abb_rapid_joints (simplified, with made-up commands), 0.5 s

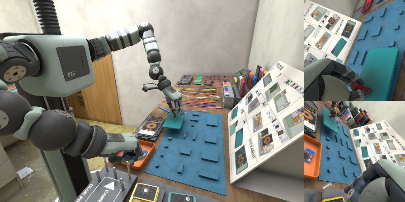R joints 140 48 -4 119 -17 -2 -84, 462 -244 94, 15 15 -98, 69 69 21, 0, tips 18 37 68, 15 39 104, 5 36 63, -9 34 56. L joints 112 35 45 114 25 26 -55, 514 114 68, 11 3 -99, -85 52 -8, 5, tips 12 -31 105, 20 -48 105, 5 -48 105, -9 -36 47. Torso joints 719. Base. Camera 614 -508 381, -29 88 -38, 95 29 -6
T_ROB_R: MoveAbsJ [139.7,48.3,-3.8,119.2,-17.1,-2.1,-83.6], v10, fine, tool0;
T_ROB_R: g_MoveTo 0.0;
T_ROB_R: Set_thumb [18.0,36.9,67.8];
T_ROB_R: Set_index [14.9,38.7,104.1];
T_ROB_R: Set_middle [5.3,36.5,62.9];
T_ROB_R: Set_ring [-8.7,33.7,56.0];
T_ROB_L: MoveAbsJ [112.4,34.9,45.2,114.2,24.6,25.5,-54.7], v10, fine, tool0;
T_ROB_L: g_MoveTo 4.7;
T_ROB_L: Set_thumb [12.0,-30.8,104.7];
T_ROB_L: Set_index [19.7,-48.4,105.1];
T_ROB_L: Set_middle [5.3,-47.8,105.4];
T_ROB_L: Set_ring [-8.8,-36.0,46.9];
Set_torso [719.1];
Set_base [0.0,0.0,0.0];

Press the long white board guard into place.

T_ROB_R: MoveAbsJ [139.5,48.2,-3.6,119.1,-17.1,-2.0,-83.6], v10, fine, tool0;
T_ROB_R: Set_thumb [17.9,37.1,67.9];
T_ROB_R: Set_index [14.6,39.8,104.4];
T_ROB_R: Set_middle [5.3,36.2,63.0];
T_ROB_R: Set_ring [-8.7,33.4,56.7];
T_ROB_L: MoveAbsJ [112.5,28.2,46.5,131.4,32.6,41.9,-38.1], v300, fine, tool0;
T_ROB_L: g_MoveTo 0.0;
T_ROB_L: Set_thumb [13.0,-38.8,101.7];
T_ROB_L: Set_index [18.7,-43.4,103.1];
T_ROB_L: Set_middle [5.3,-43.8,103.4];
T_ROB_L: Set_ring [-8.7,-35.8,47.2];
Set_base [-0.1,0.0,0.0];
